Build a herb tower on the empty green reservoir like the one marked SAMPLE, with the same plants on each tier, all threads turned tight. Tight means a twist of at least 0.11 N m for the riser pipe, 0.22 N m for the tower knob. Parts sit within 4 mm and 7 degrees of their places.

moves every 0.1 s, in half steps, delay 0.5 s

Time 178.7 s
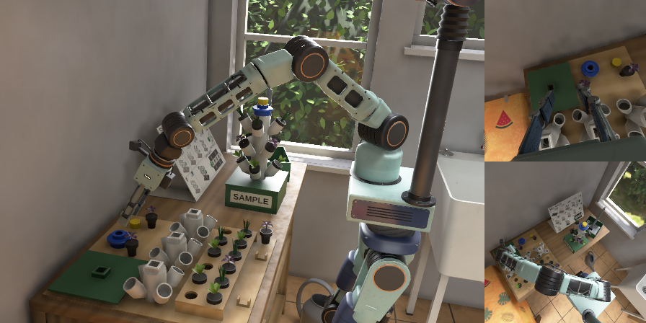C522 R432662540453588512523499597054e539557549

R497508493500500502500
hold
hold
hold
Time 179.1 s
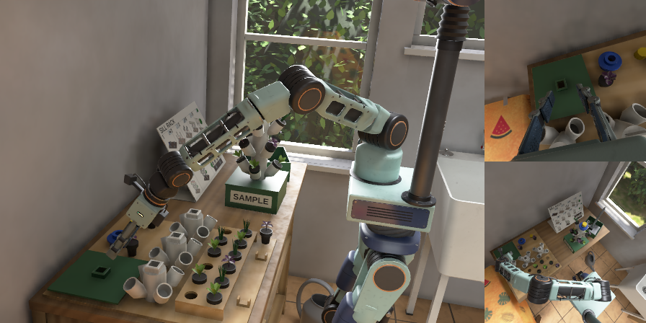C522 R427679528447583514524499597054e537573537

R490518506
R479534510
R473544512
R473542508
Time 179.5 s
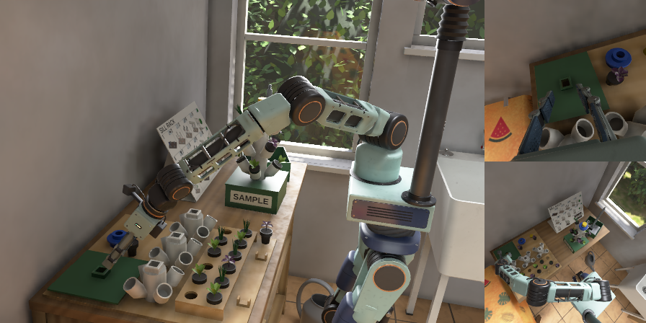C522 R426682525445582515524499597054e537578534

R478534505
R483524502
R492510500
R498504502
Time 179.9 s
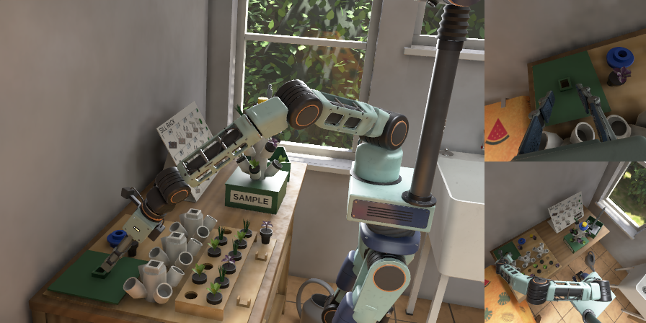C522 R424686526445582515524499597054e535581535

hold
R500500500498500500460
R500500500498500500460
R500498500500500500460
